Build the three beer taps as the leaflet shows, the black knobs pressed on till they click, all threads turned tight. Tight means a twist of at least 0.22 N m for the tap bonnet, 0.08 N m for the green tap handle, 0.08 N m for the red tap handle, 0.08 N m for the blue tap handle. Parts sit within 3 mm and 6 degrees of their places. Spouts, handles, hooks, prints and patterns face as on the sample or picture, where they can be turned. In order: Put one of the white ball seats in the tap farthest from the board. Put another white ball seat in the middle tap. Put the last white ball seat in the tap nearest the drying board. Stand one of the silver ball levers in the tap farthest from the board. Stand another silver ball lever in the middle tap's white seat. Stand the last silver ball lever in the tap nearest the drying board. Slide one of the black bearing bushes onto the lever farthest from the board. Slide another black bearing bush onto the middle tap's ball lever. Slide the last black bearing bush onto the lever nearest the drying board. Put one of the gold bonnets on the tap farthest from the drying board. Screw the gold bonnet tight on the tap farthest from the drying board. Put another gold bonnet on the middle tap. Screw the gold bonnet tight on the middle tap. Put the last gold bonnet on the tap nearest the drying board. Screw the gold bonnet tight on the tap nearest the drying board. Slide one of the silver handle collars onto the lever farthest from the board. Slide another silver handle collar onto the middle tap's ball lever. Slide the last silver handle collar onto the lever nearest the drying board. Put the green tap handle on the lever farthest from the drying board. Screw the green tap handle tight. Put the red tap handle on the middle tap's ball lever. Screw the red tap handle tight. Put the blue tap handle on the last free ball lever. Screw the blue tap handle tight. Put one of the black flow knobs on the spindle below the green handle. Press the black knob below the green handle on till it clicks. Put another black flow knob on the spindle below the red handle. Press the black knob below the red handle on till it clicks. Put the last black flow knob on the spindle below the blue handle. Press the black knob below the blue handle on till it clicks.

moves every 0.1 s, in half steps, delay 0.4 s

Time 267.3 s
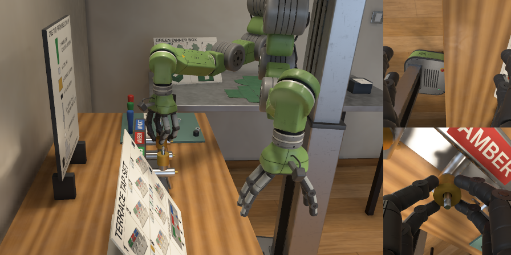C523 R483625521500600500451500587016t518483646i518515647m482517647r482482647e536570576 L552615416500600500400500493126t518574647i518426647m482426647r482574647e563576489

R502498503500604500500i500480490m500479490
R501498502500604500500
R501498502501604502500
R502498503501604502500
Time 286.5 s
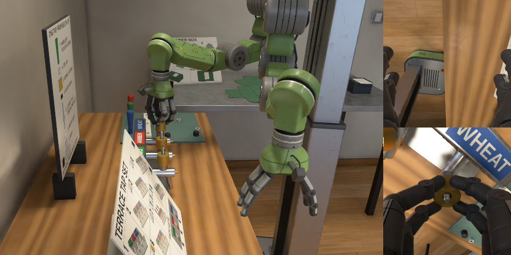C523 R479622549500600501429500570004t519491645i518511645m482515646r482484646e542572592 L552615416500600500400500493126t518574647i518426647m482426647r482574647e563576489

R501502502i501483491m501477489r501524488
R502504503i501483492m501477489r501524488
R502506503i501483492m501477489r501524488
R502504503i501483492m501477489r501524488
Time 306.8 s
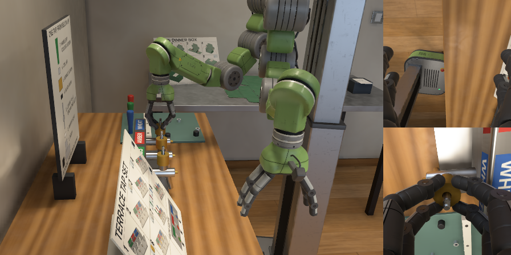C523 R480625548500600500400500498006t520491645i518513645m482514645r482486646e538591590 L552615416500600500400500493126t518574647i518426647m482426647r482574647e563576489

Rt499494501i500502500m500501500r500500499
R504496502t499489502i500508501m500507501r500493500
R504494502t499489502i500509501m500508501r500492500
R504492502500498500500t498490501i500509501m500507501r500492501
R502494503500490500500t499496500m500504500
R501496502500452500500t499499500i500501500m500501500r500499500
R501498502500414500500t500501500r500501500
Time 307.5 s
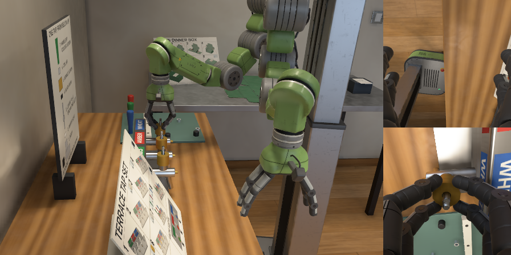C523 R480625548500600500400500497022t520481646i518519646m482519646r482481646e539590590 L552615416500600500400500493126t518574647i518426647m482426647r482574647e563576489

R501498502500396500500
R502500503498392501500t500501500
R503498500498392501500
R503498500500392500500
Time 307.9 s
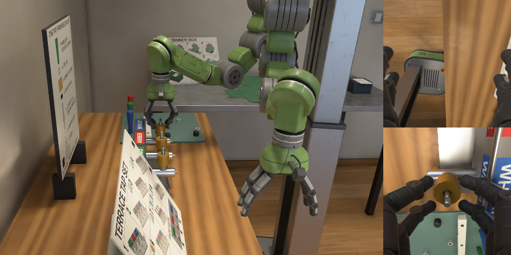C523 R480624548501600500407501463030t518477647i518523647m482523647r482477647e539588590 L552615416500600500400500493126t518574647i518426647m482426647r482574647e563576489

R501500502500392500500
R502500503500392500500
R502498503500392500500
R501500502500392500500
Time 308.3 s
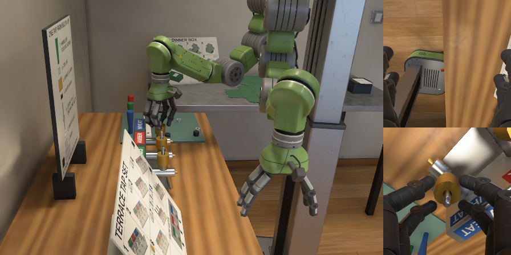C523 R480624548500600500464500407028t518478647i518523647m482522647r482478647e540585590 L552615416500600500400500493126t518574647i518426647m482426647r482574647e563576489

R501500502500392500500
R504500502500392500500
R504498502498392501500
R501498502498392501500
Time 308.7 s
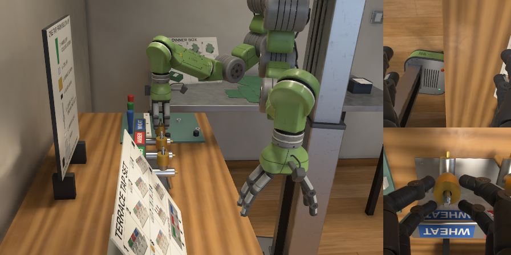C523 R480624548500600500535500406028t518478647i518523647m482522647r482478647e540582591 L552615416500600500400500493126t518574647i518426647m482426647r482574647e563576489

R501498502500392500500
R502500503500392500500
R501500502500390500500
R501498502500392500500
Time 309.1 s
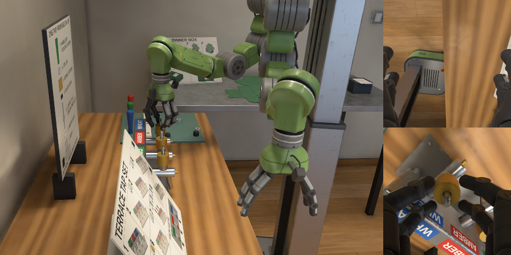C523 R480624548500600500592500462028t518478647i518523647m482522647r482478647e541579592 L552615416500600500400500493126t518574647i518426647m482426647r482574647e563576489

R502500503500392500500
R504500502498392501500
R503504500498392501500
R502508503500400500500
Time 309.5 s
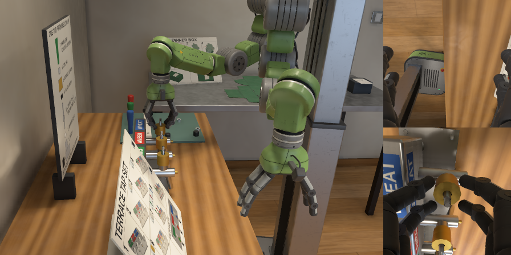C523 R480624548500600500591500542028t518478647i518523647m482522647r482478647e542575592 L552615416500600500400500493126t518574647i518426647m482426647r482574647e563576489

R502506503500438500500
R501500502500478500500
hold
hold
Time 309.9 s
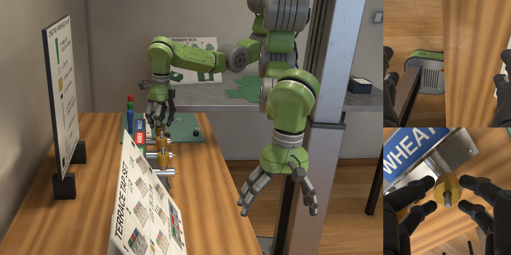C523 R480626549500600500523500597028t518478647i518523647m482522647r482478647e543573592 L552615416500600500400500493126t518574647i518426647m482426647r482574647e563576489

Rt500503500i500497500m500497500r500503500
R502500503498502501500t500505500i500495500m500495500r500505500
Rt500505500i500495500m500495500r500505500
R501498502500510500500t500505500i500495500m500495500r500505500
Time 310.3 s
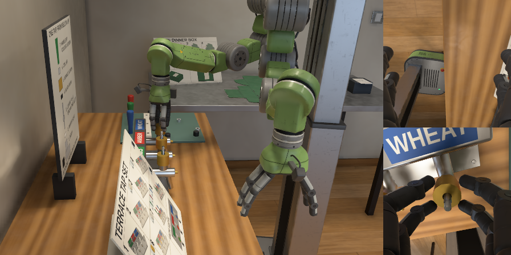C523 R480626548500600500513500599027t518478647i518522647m482522647r482478647e542572592 L552615416500600500400500493126t518574647i518426647m482426647r482574647e563576489

R501498502500548500500t500502500i500495500m500495500r500505500
R501500502500586500500t500499500i500495500m500495500r500501500
R501498502500604500500t500506498i500493497m500492497r500508497
R501498502500608500500t500518492i500478489m500476488r500523489
R501500502500608500500t500528485i500464478m500463477r500537477
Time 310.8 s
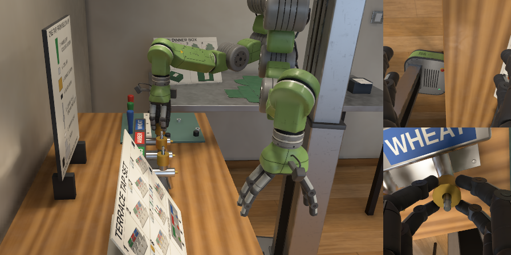C523 R480626548500600500529500596017t518483647i518517647m482517647r482483647e543573593 L552615416500600500400500493126t518574647i518426647m482426647r482574647e563576489

R501498502500608500500t500529484i500462475m500461474r500540474
R503496500500608500500t499525485i500463476m500461475r500538475
R501496502501608502500t498523487r500539475
R501496502501608502500r500538475
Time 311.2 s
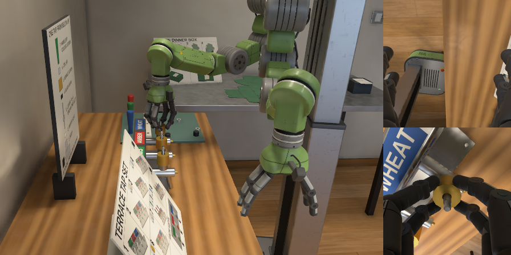C523 R480626549500600500589500545008t519488645i518513645m482515646r482486646e542577592 L552615416500600500400500493126t518574647i518426647m482426647r482574647e563576489

R501496502500608500500
R501496502500608500500
R501496502501610502500
R501496502500608500500
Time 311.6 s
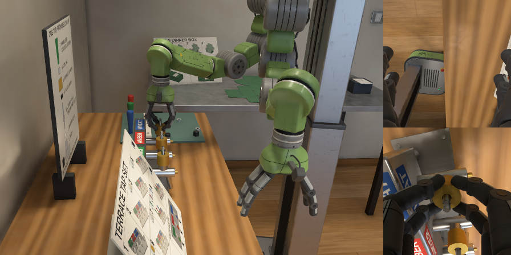C523 R480626549500600500597500476006t521490644i518513645m482514645r482486646e541581592 L552615416500600500400500493126t518574647i518426647m482426647r482574647e563576489

R501496502500600500500
R501496502502562499500
R501496502502522499500
R502496503500504500500
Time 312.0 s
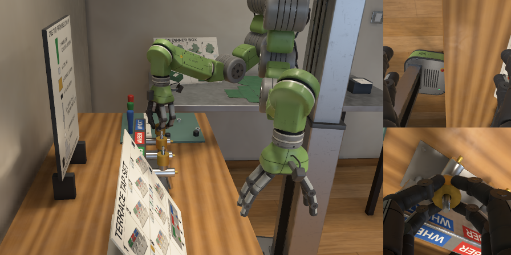C523 R480626548500600500538500408006t521490644i518512645m482513645r482486646e541585591 L552615416500600500400500493126t518574647i518426647m482426647r482574647e563576489

hold
hold
R501496502500542500500
R501496502500584500500
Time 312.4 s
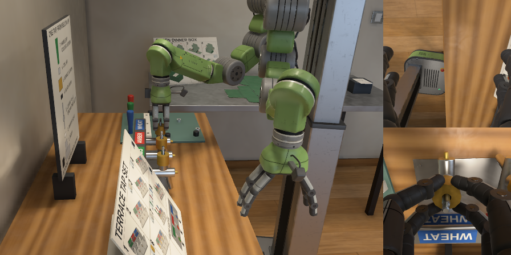C523 R480626548500600500511500401006t521490644i518512645m482513645r482486646e541586591 L552615416500600500400500493126t518574647i518426647m482426647r482574647e563576489

R502494503502598499500
R502494503502598499500m501463476e495498497
R502496503500600500500e498496497
R502496503500600500500e497496500
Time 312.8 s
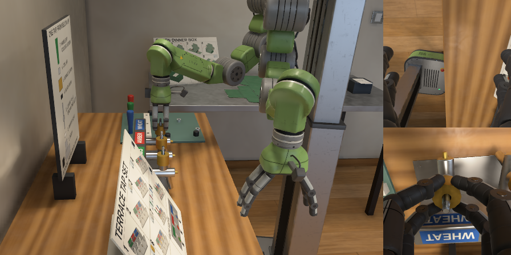C523 R480626548500600500480500402006t521490644i518512645m482513645r482486646e540587591 L552615416500600500400500493126t518574647i518426647m482426647r482574647e563576489

R502494503500600500500e496496498
R502494503500594500500
R502494503500560500500
hold
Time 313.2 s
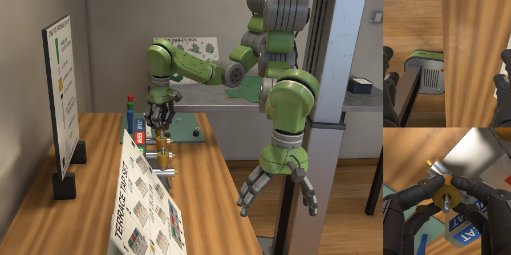C523 R480627548500600500419500442006t521490644i518512645m482514645r482486646e540588591 L552615416500600500400500493126t518574647i518426647m482426647r482574647e563576489

R504494502497506500500
hold
hold
Rt497519488i500465477m500463477r500538476
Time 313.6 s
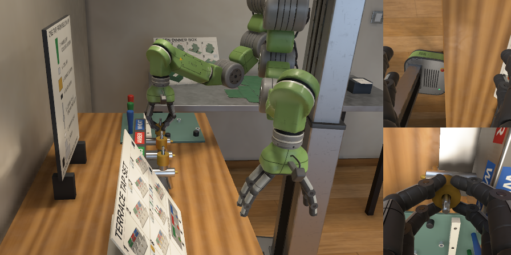C523 R480627548500600501402500482002t521493644i518512645m482513645r482486646e540588590 L552615416500600500400500493126t518574647i518426647m482426647r482574647e563576489

R504492502t497512492i500474485m500472484r500529484
R504490502t498498499i500493496m500492496r500509495
R502486503t498487503i500508501m500507501r500494500
R504480502t498485503i500511502m500509501r500492501
R505474503t497485503i500512502m500509501r500492501
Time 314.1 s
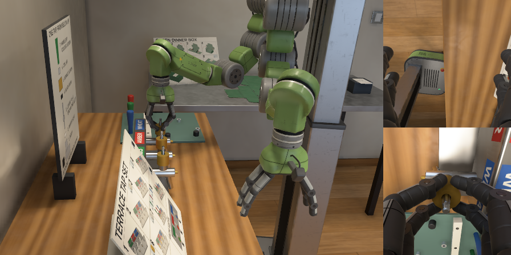C523 R480627548500600500402500482002t522493643i518512645m482513645r482486646e540588590 L552615416500600500400500493126t518574647i518426647m482426647r482574647e563576489

R505470503t498493501i500507501m500505501
R500456503t499499500i500502500m500501500r500499500
R500438503t500502500i500499500
R502428509502496499500
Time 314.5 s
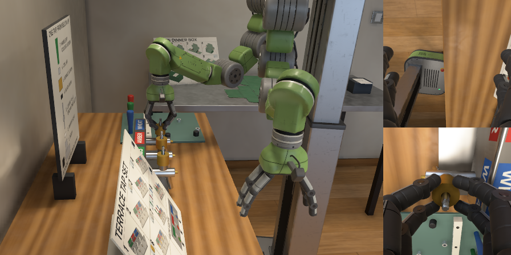C523 R480624548500600500401500483022t520480646i518519646m482520646r482480646e539587590 L552615416500600500400500493126t518574647i518426647m482426647r482574647e563576489

R501444524502488499500
R501474543500482500500
R498510562500472500500
R495538581500462500500
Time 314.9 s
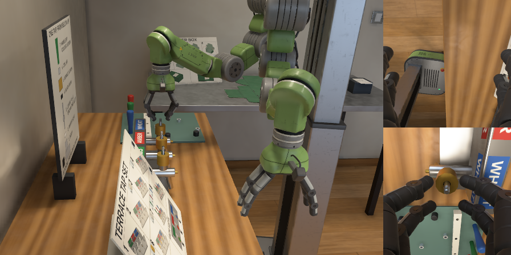C523 R480611549500600500402500482029t519478647i518522647m482522646r482477647e539576590 L552615416500600500400500493126t518574647i518426647m482426647r482574647e563576489

R495554593500458500500
R495562601500454500500
R497564602500452500500
R497564602501452502500
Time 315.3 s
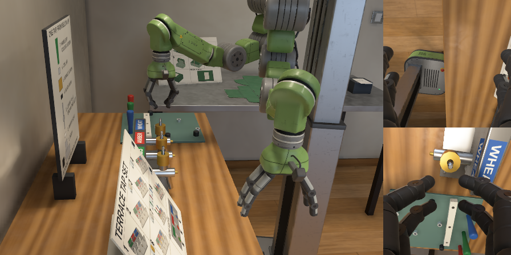C523 R479610559500600500406500466028t519478647i518522647m482522646r482478647e542576597 L552615416500600500400500493126t518574647i518426647m482426647r482574647e563576489

R497564602501452502500
R494564602501454502500
R494564602501454502500
R495562601501454502500
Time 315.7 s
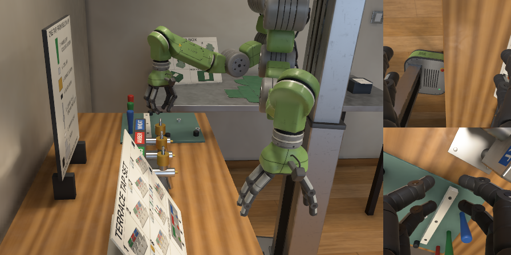C523 R478626584500600499427500432028t519478647i518522647m482522646r482478647e548584606 L552615416500600500400500493126t518574647i518426647m482426647r482574647e563576489

R497554589501458502500
R497544574501466502500
R500532551503476500500
R500518533503486500500
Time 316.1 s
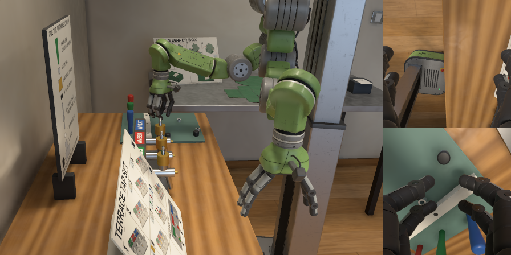C523 R476640606500600499456500410028t519478647i518522647m482522646r482478647e552588612 L552615416500600500400500493126t518574647i518426647m482426647r482574647e563576489

R501508514500494500500
R501500504500498500500
R501498502
hold
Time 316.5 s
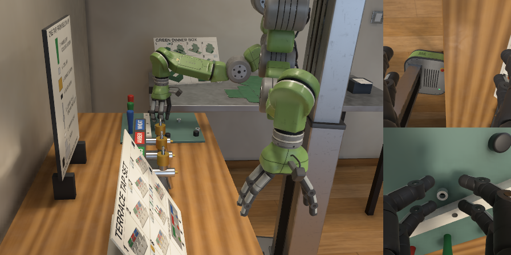C523 R476647618500600500473500404028t519478647i518522647m482522646r482478647e552590615 L552615417500600500400500493126t518574647i518426647m482426647r482574647e563576489

R503502500e500514500
R501514502e500518500
R501524502e500512500
R501528502e500506500
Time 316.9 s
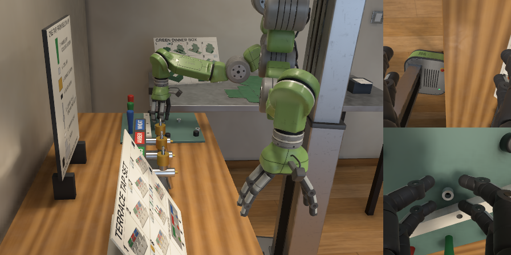C523 R475648619500600500475500403028t519478647i518522647m482522646r482478647e552590615 L552615416500600500400500493126t518574647i518426647m482426647r482574647e563576489

R501528502
R501516502
hold
hold
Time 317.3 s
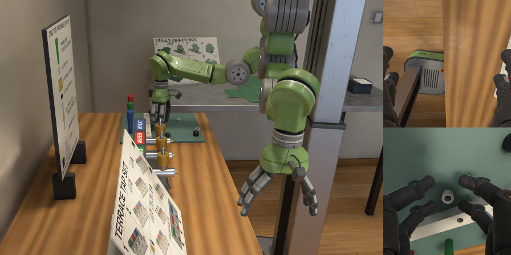C523 R475653619501600500475500403028t519478647i518522647m482522646r482478647e552593615 L552615416500600500400500493126t518574647i518426647m482426647r482574647e563577489

Rt500503500i500497500m500498500r500503500
Rt500505500i500495500m500495500r500505500
Rt500505500i500495500
Rt500505500i500495500m500495500r500505500
Rt500505500i500495500m500495500r500505500
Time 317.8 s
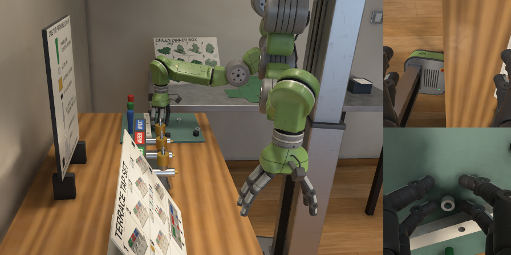C523 R475655619500600500475500403027t519478647i518522647m482522646r482478647e552593615 L552615416500600500400500493126t518574647i518426647m482426647r482574647e563577489

Rt500505500i500495500m500495500r500505500
Rt500505500i500495500m500499500r500501500
Rt500505500i500495500m500501500
Rt500505500i500495500
